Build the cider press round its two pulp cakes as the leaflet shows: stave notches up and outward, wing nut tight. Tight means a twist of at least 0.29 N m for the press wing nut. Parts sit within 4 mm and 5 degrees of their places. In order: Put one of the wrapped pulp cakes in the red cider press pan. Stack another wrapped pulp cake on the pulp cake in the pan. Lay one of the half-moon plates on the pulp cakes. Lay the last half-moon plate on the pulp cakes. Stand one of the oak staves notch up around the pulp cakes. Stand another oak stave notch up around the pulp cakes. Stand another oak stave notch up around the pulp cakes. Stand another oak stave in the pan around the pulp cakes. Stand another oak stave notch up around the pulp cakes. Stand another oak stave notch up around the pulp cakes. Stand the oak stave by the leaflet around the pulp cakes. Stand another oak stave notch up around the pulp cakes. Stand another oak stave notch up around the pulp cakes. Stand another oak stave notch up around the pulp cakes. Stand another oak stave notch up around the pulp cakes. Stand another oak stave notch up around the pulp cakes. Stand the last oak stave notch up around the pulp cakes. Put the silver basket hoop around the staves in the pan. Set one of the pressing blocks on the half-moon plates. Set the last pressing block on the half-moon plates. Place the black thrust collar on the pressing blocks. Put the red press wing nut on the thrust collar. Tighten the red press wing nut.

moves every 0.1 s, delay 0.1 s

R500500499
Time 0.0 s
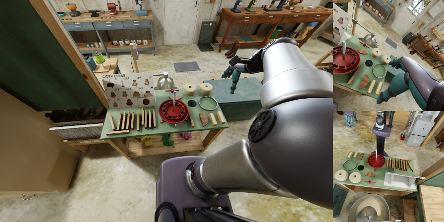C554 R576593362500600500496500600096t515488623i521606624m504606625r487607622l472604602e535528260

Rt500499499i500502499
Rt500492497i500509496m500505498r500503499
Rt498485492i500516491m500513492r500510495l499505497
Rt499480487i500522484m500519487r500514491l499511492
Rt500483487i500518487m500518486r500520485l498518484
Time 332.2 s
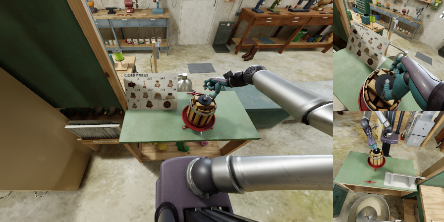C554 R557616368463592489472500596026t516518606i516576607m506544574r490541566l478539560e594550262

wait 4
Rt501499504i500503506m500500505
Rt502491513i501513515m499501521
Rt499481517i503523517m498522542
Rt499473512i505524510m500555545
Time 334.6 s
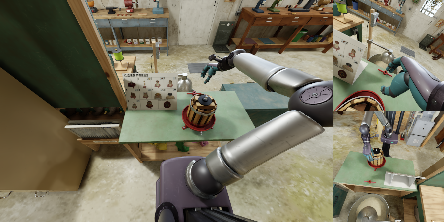C554 R561617405474596499498501600048t515515625i523577626m506578626r490541566l478539560e584547290

R504548553500517491500t500501500i500499500m500499500r500499500l501500500
R502560542500517491500t500509499i500495500m500496499r500500499l500500499
R502566535500517491500t500498500i500501500m500502500r500500501l500500501
R502570531499516491500t500498500
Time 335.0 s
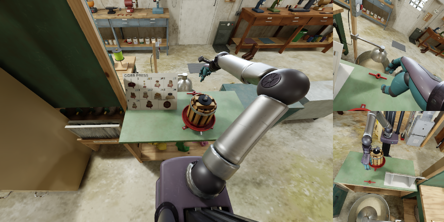C554 R562632422482598502516501599040t515520624i524575625m506575625r490540565l479539559e576552308

R502571530499516491500
R502572529498516491500e459533553
R501572529498516491500
R501568527498515492500
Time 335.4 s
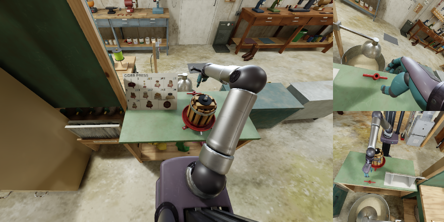C554 R563657434492600502535501594046t515516624i524577625m506577625r490540566l479539560e561563328

R501562524498514493500
R502550520498511494500
R502538514499507496500
R502525509
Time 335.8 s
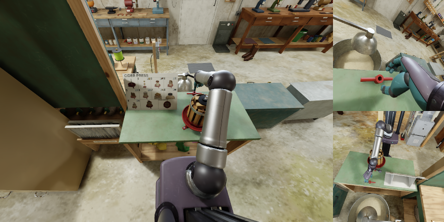C554 R564673440498600500546501589046t515516624i524577625m506577625r490540566l479539560e553573337

hold
hold
hold
hold
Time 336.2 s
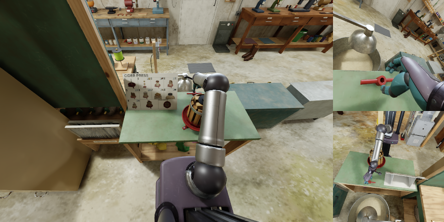C554 R564678442500600500547500588046t515516624i524577625m506577625r490540566l479539560e550579341

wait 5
R501499498
hold
hold
hold
R500500499
R500506499
R500513499500499500500
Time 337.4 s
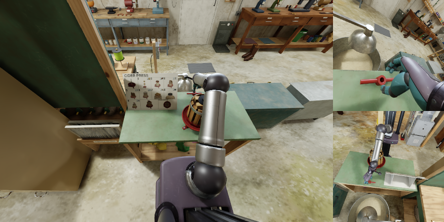C554 R564678442500600500548500588046t515516624i524577625m506577625r490540566l479539560e550579341

R500521499
R500525499
R500522499
R500516499t500505500i500496500m500496500
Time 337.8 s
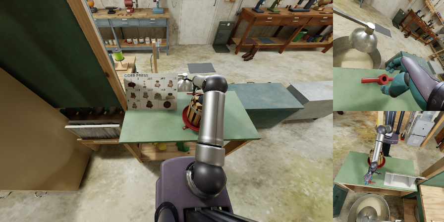C554 R564683442500600500547500588046t515516624i524577625m506577625r490540566l479539560e550582342

R500510499
R501505499t500505500i500496500m500496500
R500503499t500504500i500496500m500496500
Rt500504500i500496500m500496500
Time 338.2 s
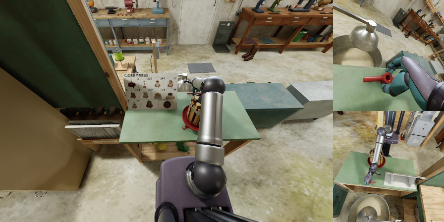C554 R564688442500600500547500588038t515521624i524573625m506574625r490540566l479539560e550585343

R500500499i500496500m500496500
Rt500504500i500496500m500496500
Rt500499500i500496500m500496500
Ri500496500m500496500
